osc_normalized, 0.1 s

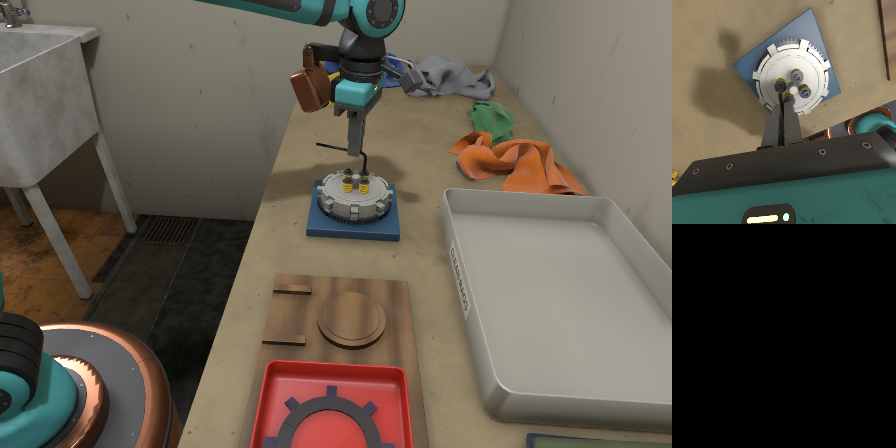R 704 21 125, -2 0 -100, -67 -75 1, 4. Camera 421 -573 460, 31 73 -61, 93 -37 4

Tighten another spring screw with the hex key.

[0.004, 0.003, -0.006, -0.002, -0.002, -0.055, 1.00]
